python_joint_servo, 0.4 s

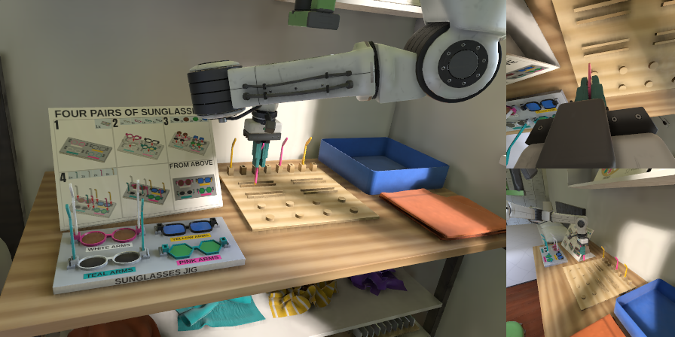R joints -72 76 95 97 -75 -86 -33, 767 161 138, 2 0 -100, 13 -99 0, 8. Torso joints 460. Base. Camera -172 419 508, 90 -23 -37, -21 -97 9
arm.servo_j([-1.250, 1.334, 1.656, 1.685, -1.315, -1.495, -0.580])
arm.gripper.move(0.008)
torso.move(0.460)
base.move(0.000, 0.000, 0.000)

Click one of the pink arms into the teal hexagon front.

arm.servo_j([-1.528, 1.352, 1.716, 1.888, -1.314, -1.489, -0.512])
arm.gripper.move(0.000)
torso.move(0.459)
